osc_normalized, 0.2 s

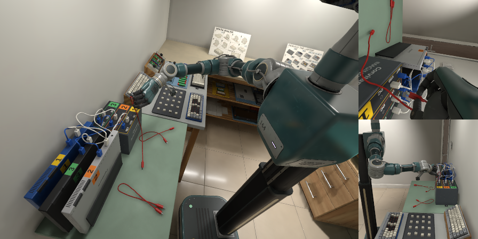R 550 -261 231, 83 10 -55, -7 100 7, 1, tips 18 34 106, 19 55 109, 7 45 63, -10 43 56, -22 42 51. Base. Camera 440 329 716, -14 -72 -68, -99 4 16

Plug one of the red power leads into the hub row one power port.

[0.059, -0.033, 0.002, -0.032, -0.179, 0.066, 1.00, 0.000, 0.000, 0.000, 0.000, 0.000, 0.000, 0.000, 0.000, 0.000, 0.000, 0.000, 0.000, 0.000, 0.000, 0.000, 0.000, 0.000, 0.000]
